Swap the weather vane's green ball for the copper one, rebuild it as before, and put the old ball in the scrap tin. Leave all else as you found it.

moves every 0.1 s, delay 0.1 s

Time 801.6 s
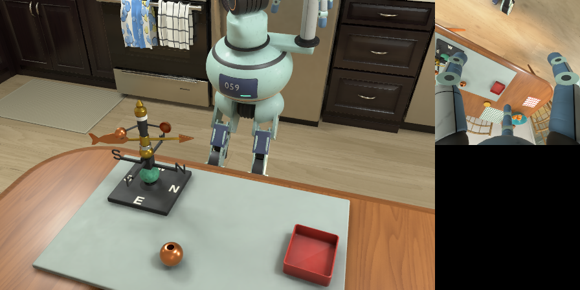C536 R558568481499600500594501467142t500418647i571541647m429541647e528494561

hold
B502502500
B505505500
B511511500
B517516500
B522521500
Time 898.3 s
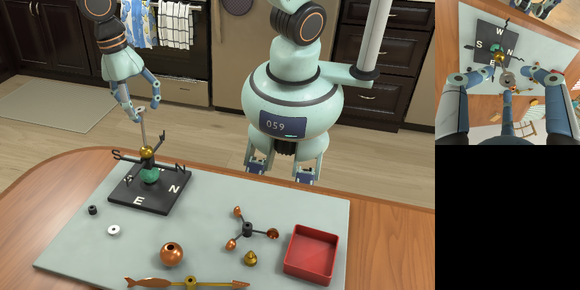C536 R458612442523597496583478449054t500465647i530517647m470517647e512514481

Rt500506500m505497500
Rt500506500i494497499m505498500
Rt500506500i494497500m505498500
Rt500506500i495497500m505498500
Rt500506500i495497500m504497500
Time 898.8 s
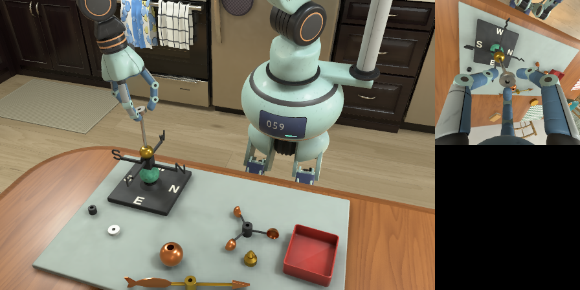C536 R458612442523597496583478449036t500474647i522513647m477514647e512514481

Rt500506500i495497500m504497500
Rt500506500i499499500m504497500
Rt500500499i499499499m505497500
Rm505497500
Rt500508497i490494496m507496497
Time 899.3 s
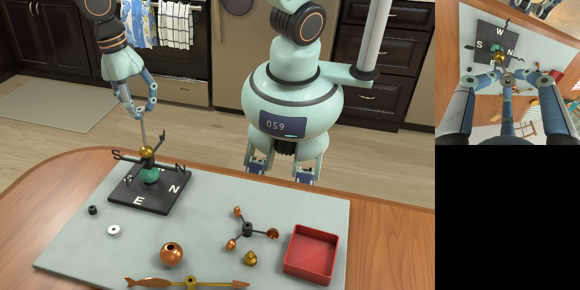C536 R458612442523597496583478449027t500479647i519511647m482510647e512514481

Rt500514495i484491493m511494493
Rt500515494i483491492m512493492
hold
Rt500513495i485491492m513492493
Ri484490492m514491493
Rt500515493i482489490m516490491
Rt500516493i480488489m518489490
Rt500517492i479488488m518489489
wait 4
R500499500500500502500t500520490i476487485m522487486
R501499500501500505500i475486484m523486485
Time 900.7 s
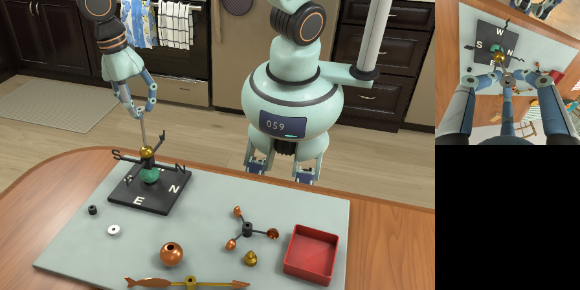C536 R458612442523597496583479449023t500481647i517510647m483510646e512514481

R501499499501500507500t500518491i478487487m520487487
R502499499501500509500t500515493i482490490m516489490
R502499500501500510500t500517492i479489489m519488489
R502499500502500510500t500519491i477487487m521487487
R501499499502500508500t500518492i480488489m520489489
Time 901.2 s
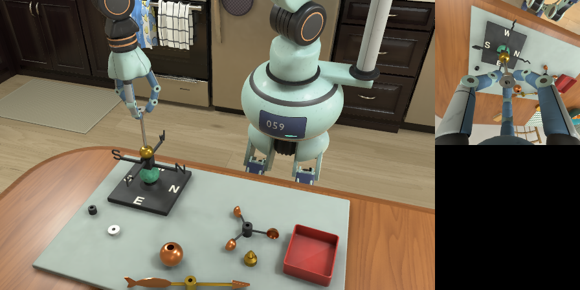C536 R458612442508600498585493449023t500481647i517510647m483509646e518510482

R501499499501500506500t500515493i483490491m517490491
R500499500500500504500
R500499500t500517492i481489490m518490490
Rt500516493i482490491m517490491
hold
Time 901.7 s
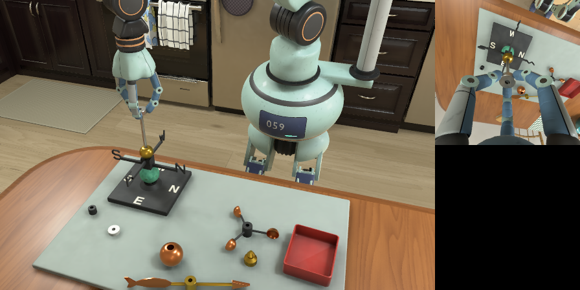C536 R458612442500600500586500449023t500481647i517510647m483509646e522507483

Rm517490490
R500494500
R500489500
R500485500t500517491i481489489m519489489
R500484500t500518490i478489487m521488487
R500491500t500511493i479490487m519490488
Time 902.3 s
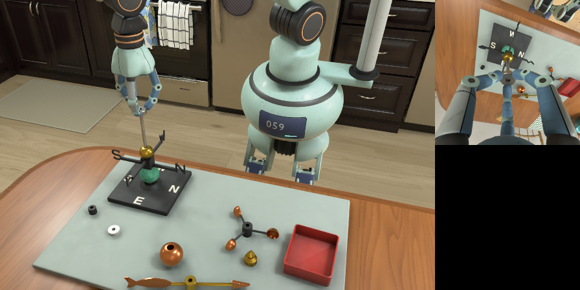C536 R458609442500600500586500449013t500489644i514507646m485508645e523506484

Rt500507497i486492491m511493493
Rt500508497i486492491m512493493
Rt500494506i504502505m495503506
Rt500495505i503502505
Rt500498503i501501503m497502504
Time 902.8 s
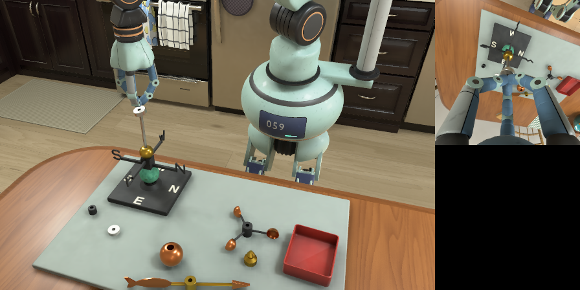C536 R458607442500600500586500449000t500493643i507504644m493504642e524506484

Rt500503501i497498501m501499502
Rt500504501i496497500m503498501
Rt500493500i507504500m496503500
Rt500479500i518510500m484509500
Rt500475500i522512500m480512500
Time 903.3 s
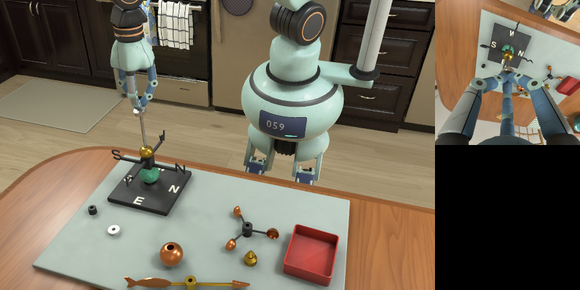C536 R458607442500600500586500449003t500491647i508505647m491505647e524506484

Rt500482500
hold
hold
hold
hold
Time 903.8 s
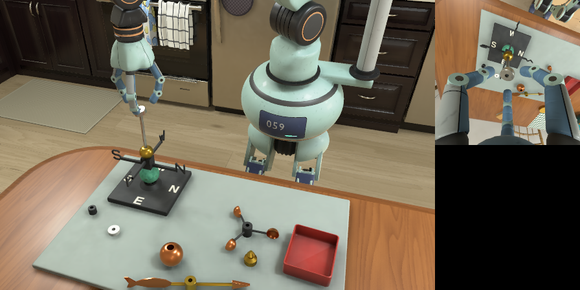C536 R458607442500600500586500449052t500466647i530517647m471517647e524506484

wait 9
R500503500
R501507500
R501513499
R500518500
R500519500
R500515500
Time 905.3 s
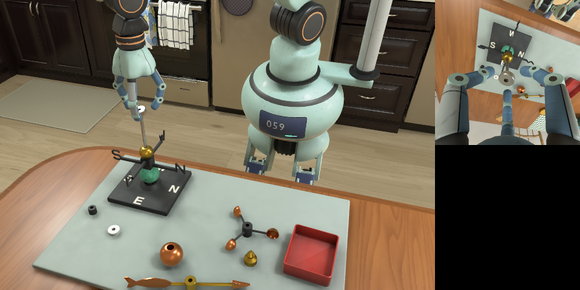C536 R459612442500600500586500449052t500466647i530517647m471517647e522507483

R500508500
hold
hold
hold
Rt500514501i491495501m509495501
hold
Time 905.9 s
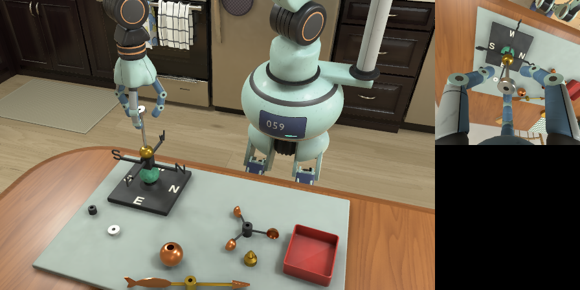C536 R459617442500600500586500449052t500466647i530517647m471517647e521508482

Rt500514499i490495500m509494500
Ri491495499m509495499
hold
Ri496498499
Ri498499499
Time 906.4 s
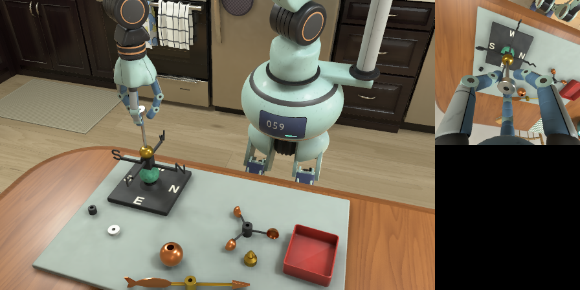C536 R458616442500600500586500449022t500482647i517510647m483510647e521508482

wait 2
R500499500
R500497500
R500496500t500501500
R500495500t500502500
R500494500t500503499
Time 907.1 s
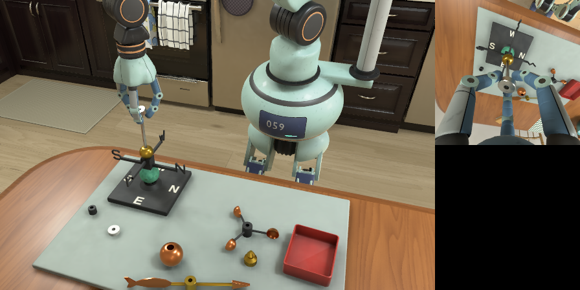C536 R458616442500600500586500449020t500481647i515509647m485509647e521508482

R500493500t500505499m501499499
R500493500t500507497m503497497
R501493500t500509496m505495495
R501493499t500511495i496498498m508494495
R501493499t500512494i493496497m511493494
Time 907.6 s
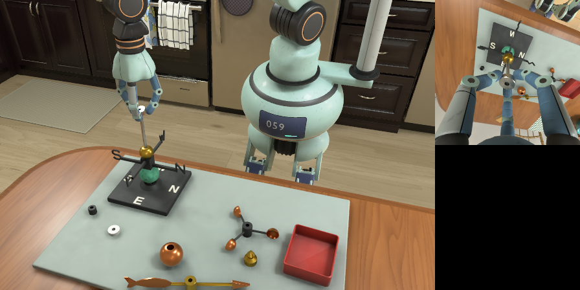C536 R458613442500600500586500449024t500481648i518510648m482510647e522507483

R501494499
R501495499
hold
hold
hold
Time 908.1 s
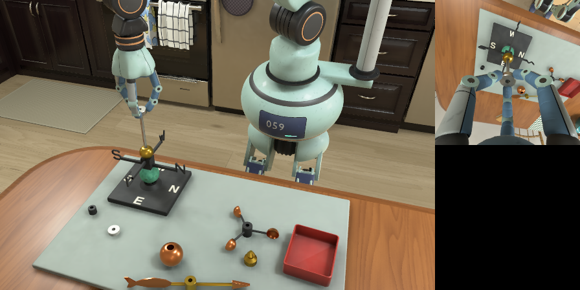C536 R458611442500600500586500449024t500482647i518509648m482510647e522507483

R501498499t500509496i487494494m511494495
R501499499t500518491i477488486m522488488
Rt500525486i469483478m530483480
R501499499i470484479
R501499499500502500500i471485480
R500499499500504500500
R500499499500505500500m529483480
R501499499500508500500
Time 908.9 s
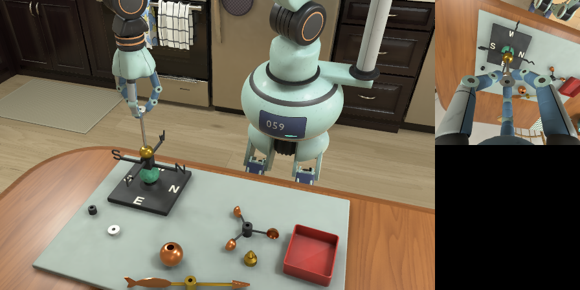C536 R458612442500600500584500446021t500482647i516507647m482510647e522507483

R501498499500523500500
R500497499500539500500i470488480m528482480
R500497499499546500500
R501497500499547500500i469490480m527480480
R500497500500547500500
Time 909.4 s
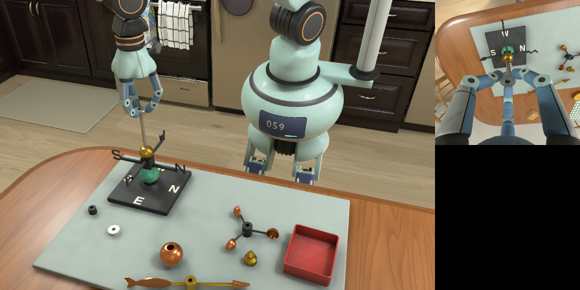C536 R458611442500600500547500412021t500482647i517505646m484511646e522507483

R500496499500547500500
R500496499500547500500
R500496499499544500500i469490481m527479480
R500496500499527500500
hold
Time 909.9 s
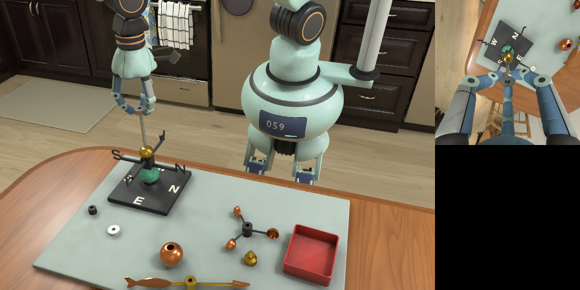C536 R459611442500600500463500407021t500482647i517506647m483511647e523507483

hold
R499497500500500500500
hold
hold
R499497500500498500500i469490481m527479479
R499497500500496500500
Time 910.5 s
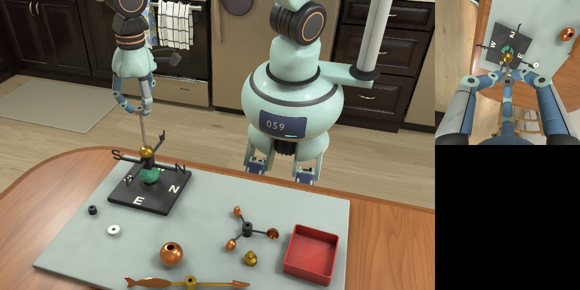C536 R459611442500600500455500410021t500482647i517507647m482510647e523507483

R499497500500495500500
R499497500500492500500
R499497500500478501500
R499496500500464501500
R499495500500457501500
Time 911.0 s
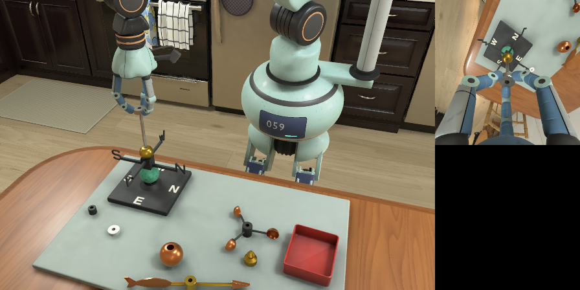C536 R459611442500600500480500402022t500482647i514510646m479507647e523507483

R498495500500456500500i475486483m532484479
R498495500500455500500
R498495499500455501500i477484483m534486478
R498495499499456501500
R499495499499459501500
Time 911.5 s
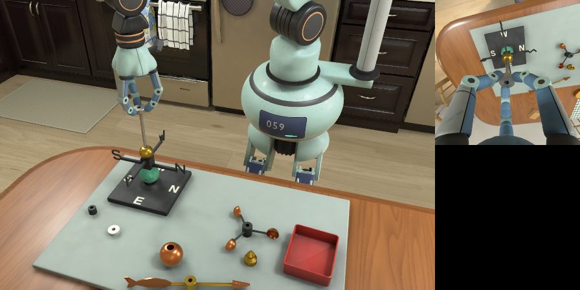C536 R459610442500600501558500418021t500482647i513509646m479507647e523507483

R499496499500474501500
R501500500501490500500
hold
hold
R500494500t499522488i478486486m532486480
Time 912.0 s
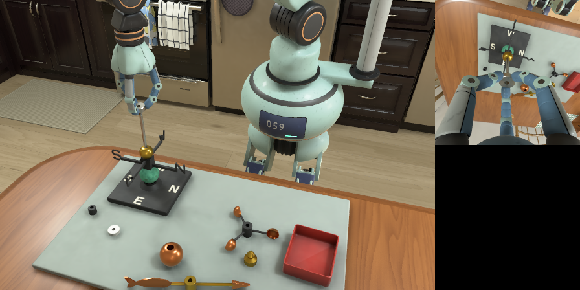C536 R459609442500600500580500440021t500483646i513509646m479508647e523506483

R500488498t499519490i482488489m529488483
R502485491t499517491i484489490m526490485
R505487483t499516492i484491491m523489487
R507497476500501500500t499514493i484492491m521489488
R508511473t499513494i484493492m518488489
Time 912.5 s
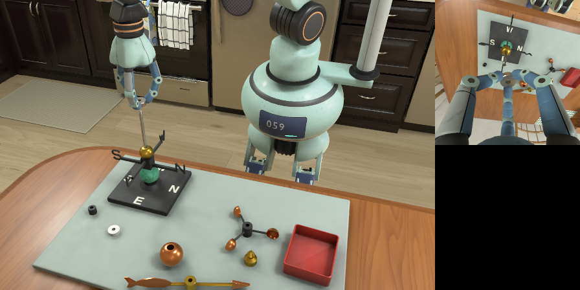C536 R460603436500600500580500440022t500483646i517508647m482511647e525506483

R508526475499501500500t499513494i485494493m518488490
R506538478499501500500t499512494m517488490
R506545480500501500500t499512494i486494493
R506545480500501500500t499512495m517489491
R506546480499502500500t499512495i486495494
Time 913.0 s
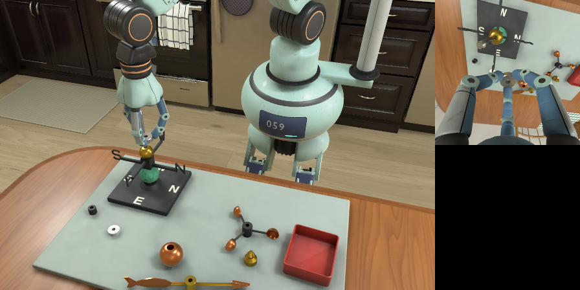C536 R464621424500600501579500439022t500483646i517508647m482511647e520513474

R507546479t499512495
R506545480500501500500t499512495i487495494m516489491
R506546480500501500500t499511495
R506546480t499511495
R507546481499501500500t499511495i487495494
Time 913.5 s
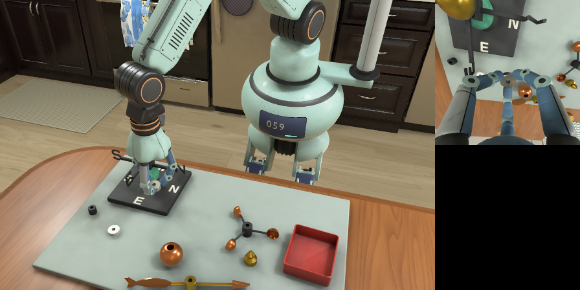C536 R467647412500600501577500437022t500483647i517508647m482511647e514527461

R505545484t499511495
R503541488499501501500t499511495
R502531494t499511495
R501521498
R500512500500500500500
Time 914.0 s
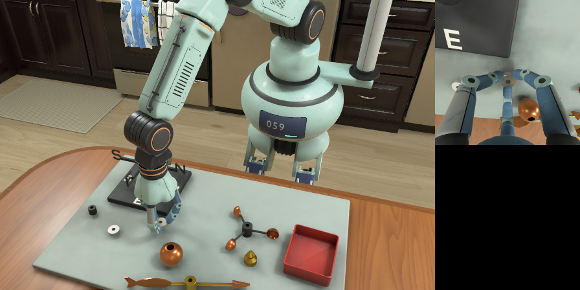C536 R469668406500600500577500436022t500483647i517508647m482511647e509543451

R500506501
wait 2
R500501500
hold
Rt499509496i490497496m512492494
R500500500t500503499i497499499m504497498
R500498500t500499500i501501500m499500500
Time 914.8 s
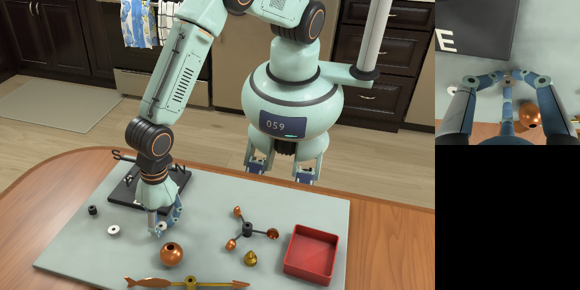C536 R469670406500600500577500436023t500482647i516509647m481511647e509545450

R500493500t500497500i503502500m498501500
R500485501t500495500i504502500m496502500
R499472502t500487499i510506499m490506499
R499462503500500498500t500490500i508505500m494504500
R497455507500500496500m497502500
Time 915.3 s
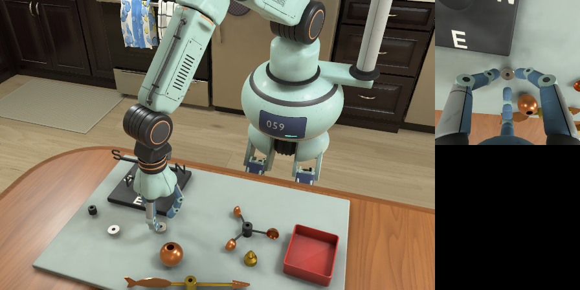C536 R469661406500600500577500436040t500473647i523513647m474515647e510540452

R495451512499499495500t500499500i502502500
R494451517499498493500
R493453521499498490500
R491455523499498489500
R490455525499497489500
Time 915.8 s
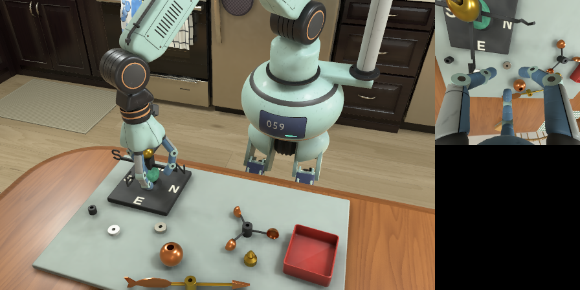C536 R466635415513599498577488438046t500470647i527515647m473516647e512526463

R490456525499497489500
R490456525499498488500
R491457525499498488500
R491460525499497489500
R490471527499497490500
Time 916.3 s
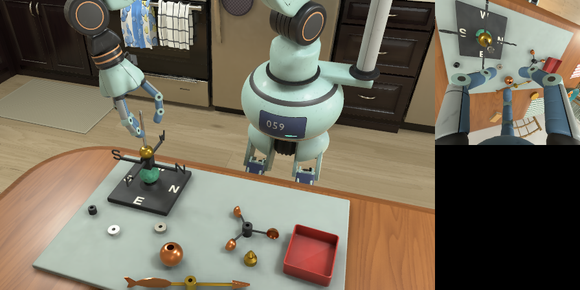C536 R462611429534594496576471442046t500470647i527515647m473516647e509520474

R490483529500498491500
R491494526500499493500
R493500520500499495500
R496503511500499497500
R499504503
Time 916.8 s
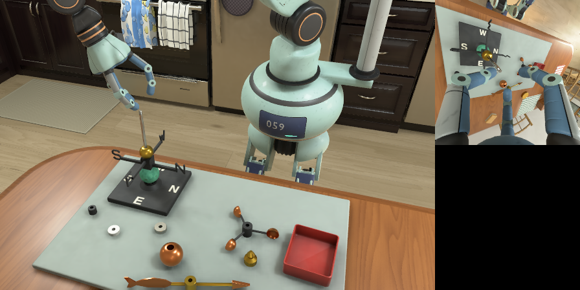C536 R458604442546589496573460444046t500470647i527515647m473516647e503521480

R500503500
hold
hold
R500506500
R500514500
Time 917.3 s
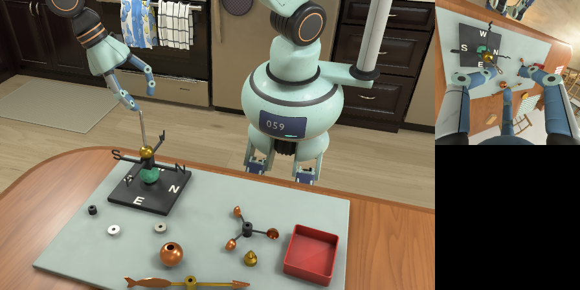C536 R458605442546589497573460444046t500470647i527515647m473516647e502522480

R500526500
R500537500
R500546500
R500549500
R500547500
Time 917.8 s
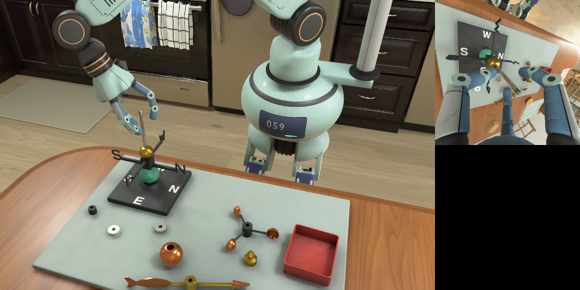C536 R458624442546588497573460445046t500470647i527515647m473516647e498527478

R500541500
R500531500
R500518500
R500508500
hold
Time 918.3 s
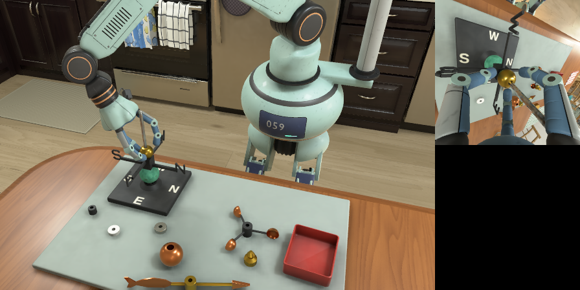C536 R458641442546589497573460445046t500470647i527515647m473516647e493536475

R500500500
hold
Rt500505500i495497500m505497500
R500501500
R500502500t500505500i495497500m505497500
Rt500505500i495497500m505497500
Rt500505500i495497500m505497500
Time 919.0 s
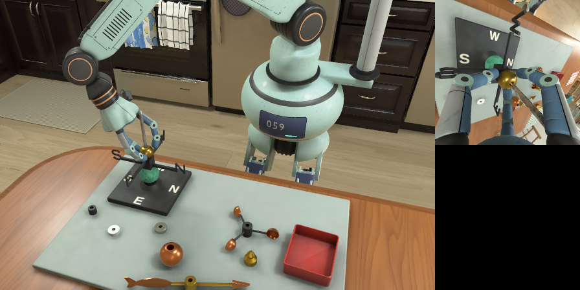C536 R458642442546589497573460445036t500474647i522513647m477513647e493536475

Rt500505500i499500500m501500500
Rt500504498i493496497m507496497
Rt500512494i483490491m517490491
Rt500519490i474485484m526485484
Rt500521490i473485483m528485483
